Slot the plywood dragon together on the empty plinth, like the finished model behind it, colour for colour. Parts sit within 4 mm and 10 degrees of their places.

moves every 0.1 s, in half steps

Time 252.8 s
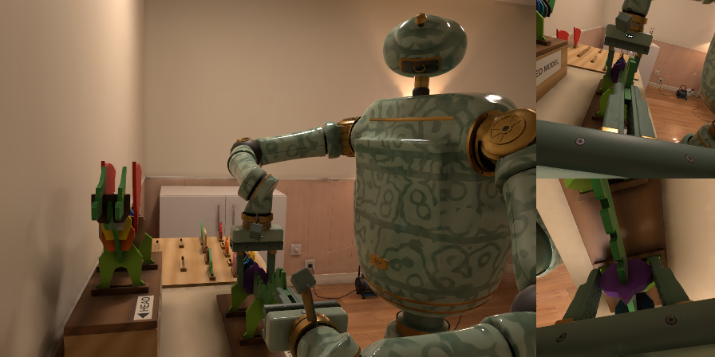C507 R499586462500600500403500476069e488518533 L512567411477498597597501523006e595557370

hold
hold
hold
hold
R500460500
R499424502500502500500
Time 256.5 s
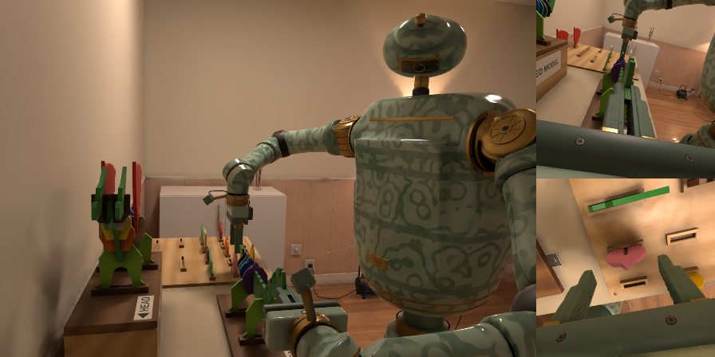C507 R482587533499600499476500597074e515512594 L512567411477498597597501523006e595557370

R500528500
R500552502500502500500
R502562501
R502556500
R502538500
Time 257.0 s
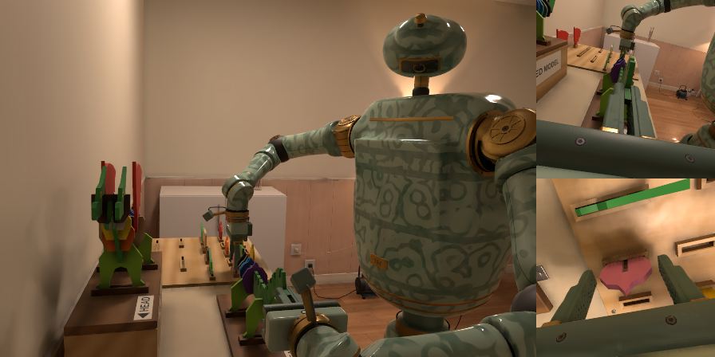C507 R482601533499600499477500597074e513516592 L512567411477498597597501523006e595557370

R500518500500500500500
R500506500
hold
hold
R500498500500500500460
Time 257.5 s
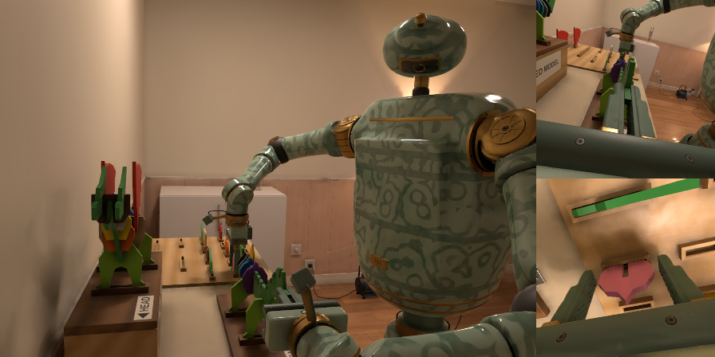C507 R482602533499600499477500597074e513517591 L512567411477498597597501523006e595557370

R500498500500500500460
R500498500500500500460
R500500500500500500490
R500500502500500500490
R500500502500500500490
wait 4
R500476500
